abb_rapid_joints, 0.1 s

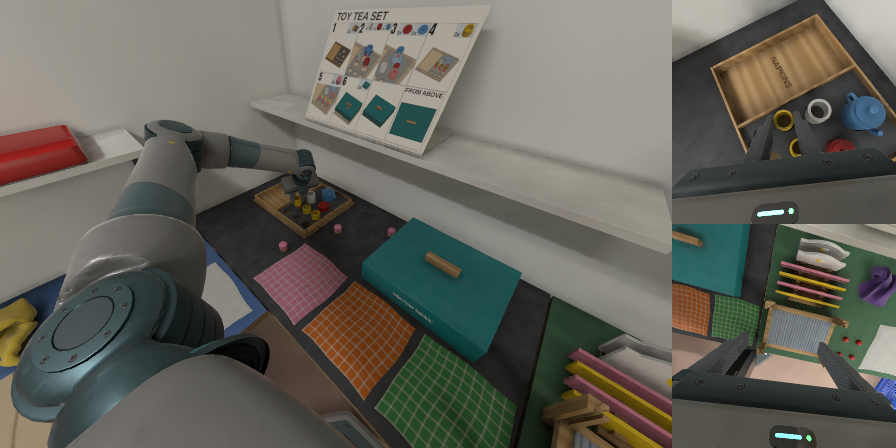R joints 141 61 -109 124 -56 98 -119, 410 -323 1147, 0 0 -100, 0 -100 0, 128. L joints 98 66 -121 87 -118 67 98, 633 662 819, 21 45 -87, 90 -43 0, 35. Torso joints 651. Base. Head 38 42. Camera 120 52 1382, 58 46 -67, 62 -79 0
T_ROB_R: MoveAbsJ [141.1,61.4,-109.5,124.4,-56.1,98.4,-118.5], vmax, fine, tool0;
T_ROB_R: g_MoveTo 128.0;
T_ROB_L: MoveAbsJ [98.1,65.6,-121.2,87.2,-118.0,67.0,97.7], vmax, fine, tool0;
T_ROB_L: g_MoveTo 34.8;
Set_torso [650.5];
Set_base [0.0,0.0,0.0];
Set_head [38.0,42.0];

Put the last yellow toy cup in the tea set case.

T_ROB_L: MoveAbsJ [97.8,65.5,-121.2,87.0,-118.1,66.8,97.9], vmax, fine, tool0;
T_ROB_L: g_MoveTo 30.4;
Set_base [0.2,-0.2,0.0];
Set_head [37.9,42.0];
